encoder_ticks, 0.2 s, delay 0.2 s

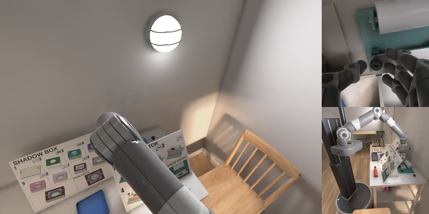R joints -53 59 -27 80 16 57 76, 583 376 100, 0 0 -100, 27 -96 0, 33, tips 0 -29 176, 30 27 178, 0 27 178, -30 26 178. Torso joints 858. Base. Camera 25 156 937, 77 -1 -64, -1 -100 0
1450,2719,1746,2957,2227,2695,2912,33,0,-29,176,30,27,178,0,27,178,-30,26,178,858,0,0,2048

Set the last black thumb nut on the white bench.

1367,2771,1604,2956,2368,2750,3412,33,0,-29,175,30,26,178,0,27,179,-30,26,178,858,0,0,2048
